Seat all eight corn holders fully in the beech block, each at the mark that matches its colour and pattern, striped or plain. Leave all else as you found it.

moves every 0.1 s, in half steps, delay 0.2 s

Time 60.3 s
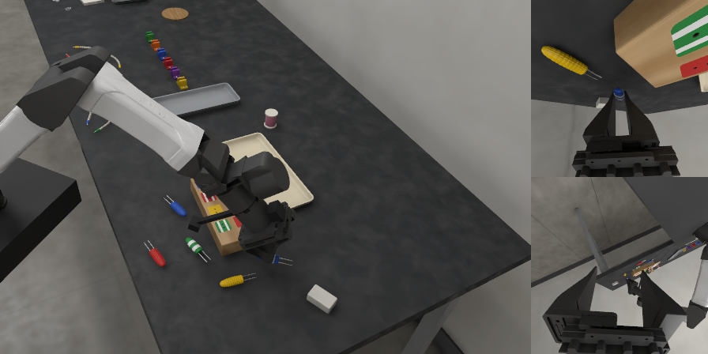C543 R387661303546567559473447581075 L517688390553584494519496598016

L370476541498548511500
L364496542496550509500
L360508543493550506500
L363518540488548501500
L369526537485544497500
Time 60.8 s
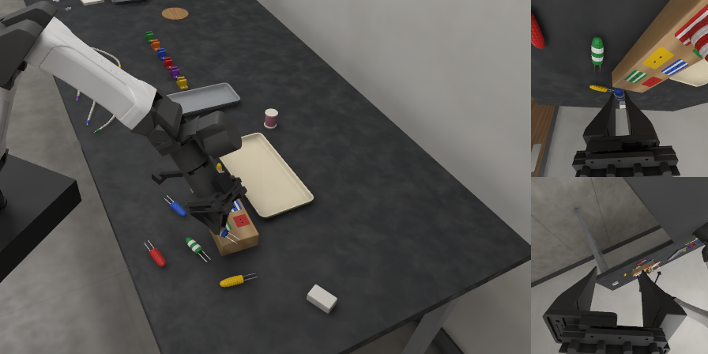C543 R387661303546567559473447581075 L487682400541587473557499583016

L380532532484538493500
L395538527486532493500
L420542517487524495500
L442544508490516500500
L466534503
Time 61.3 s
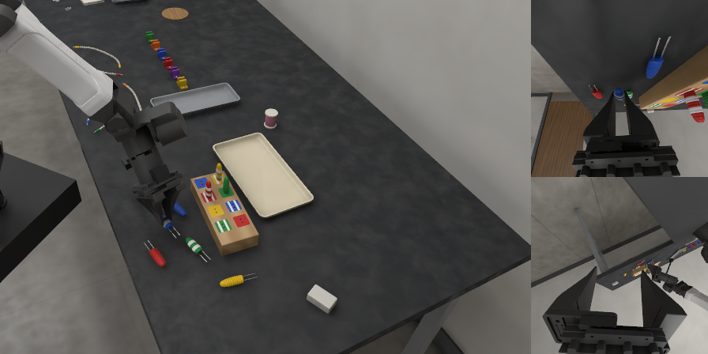C543 R387661303546567559473447581075 L462690407533582454576505565016

L480528500497504503500
hold
hold
L492512500498502502516
hold
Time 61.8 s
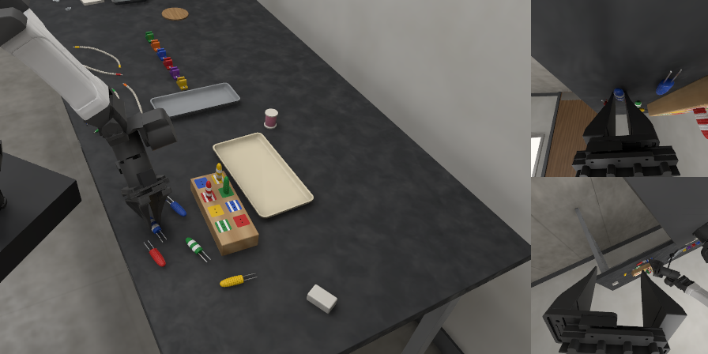C543 R387661303546567559473447581075 L457694408532581450579507561016

hold
hold
hold
L494512501
hold
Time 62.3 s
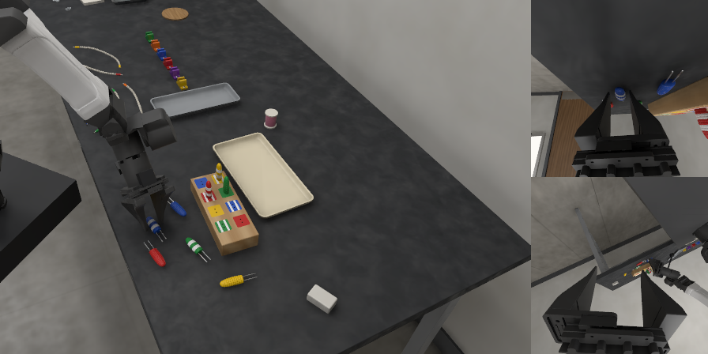C543 R387661303546567559473447581075 L457694408531580449579507561032

hold
L503482503500498500500
L510456506500494498500
L511438506497486503500
L512440508494474510500
L508462507487458525500
L501486506480444539500
